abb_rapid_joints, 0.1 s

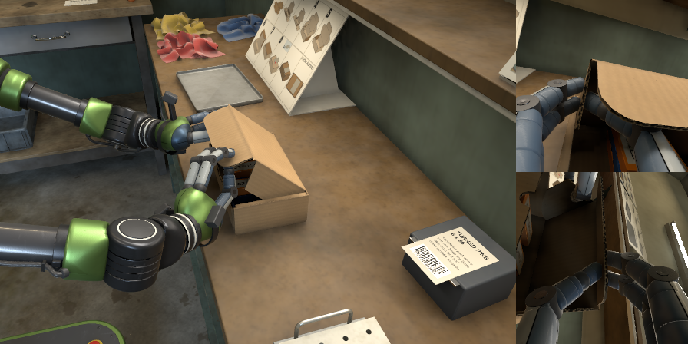R joints 5 -9 82 79 -41 -118, 532 -71 139, 55 79 29, -49 2 87, 0, tips 0 -7 144, 12 10 147, -12 6 145. L joints -12 -7 72 131 -46 -43, 576 74 114, 99 -9 6, -10 -99 13, 0, tips 0 -12 137, 12 -25 147, -12 -29 146. Torso joints 757. Base. Camera 436 -661 554, 20 78 -60, 97 -25 0
T_ROB_R: MoveAbsJ [4.8,-8.8,81.8,79.0,-41.3,-118.2], vmax, fine, tool0;
T_ROB_R: g_MoveTo 0.0;
T_ROB_R: Set_thumb [0.0,-6.6,143.7];
T_ROB_R: Set_index [11.5,9.7,146.6];
T_ROB_R: Set_middle [-11.5,5.7,145.4];
T_ROB_L: MoveAbsJ [-11.6,-6.9,71.6,130.7,-46.3,-42.5], vmax, fine, tool0;
T_ROB_L: g_MoveTo 0.0;
T_ROB_L: Set_thumb [0.0,-11.9,137.2];
T_ROB_L: Set_index [11.5,-24.8,146.7];
T_ROB_L: Set_middle [-11.5,-28.6,146.4];
Set_torso [756.6];
Set_base [0.0,0.0,0.0];

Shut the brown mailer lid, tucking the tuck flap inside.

T_ROB_R: MoveAbsJ [4.3,-6.6,75.1,92.7,-39.6,-135.7], vmax, fine, tool0;
T_ROB_R: Set_thumb [0.0,8.4,136.6];
T_ROB_R: Set_index [11.5,-12.7,134.9];
T_ROB_R: Set_middle [-11.5,-5.3,141.4];
T_ROB_L: MoveAbsJ [-11.4,-7.0,71.7,130.1,-46.7,-42.1], vmax, fine, tool0;
T_ROB_L: Set_thumb [0.0,-29.8,122.2];
T_ROB_L: Set_index [11.5,-4.4,139.6];
T_ROB_L: Set_middle [-11.5,-8.4,140.5];
Set_base [-0.1,0.1,0.0];
